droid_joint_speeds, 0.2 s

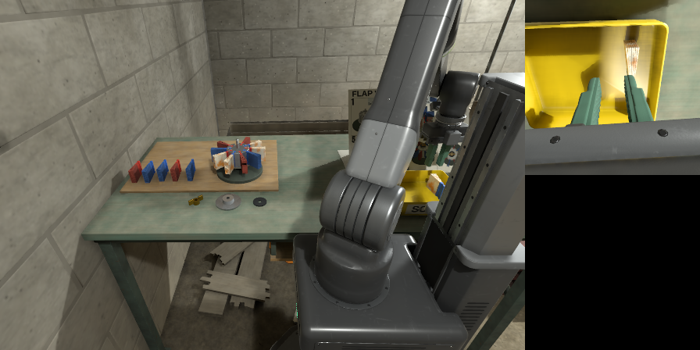R joints 125 37 90 0 52 -39, -269 -356 115, 0 0 -100, -100 -8 0, 25. Torso joints 466. Base. Camera 214 399 558, 4 -84 -54, -100 -3 -3

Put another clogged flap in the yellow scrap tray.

[-0.48, -0.19, 0.31, -0.01, -0.12, 0.09, 0.77, 0.000, 0.000, 0.000, 0.00]
